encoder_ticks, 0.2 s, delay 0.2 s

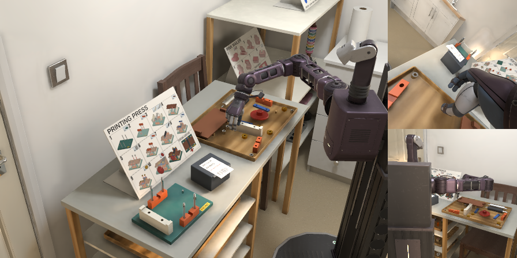R joints 82 78 -89 108 109 -53 -39, 440 -265 113, 2 1 -100, 50 87 1, 35, tips 12 16 104, 20 63 105, 6 63 105, -9 34 56, -18 33 50. Torso joints 578. Base. Camera 573 1348 1153, 3 -84 -55, -100 -3 0
2985,2938,1037,3277,3285,1449,1602,35,12,16,104,20,63,105,6,63,105,-9,34,56,-18,33,50,578,0,0,2048

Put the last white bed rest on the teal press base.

2926,3074,1044,3215,3418,1392,1337,35,13,16,104,20,63,105,6,64,105,-9,34,56,-18,33,49,578,0,0,2048
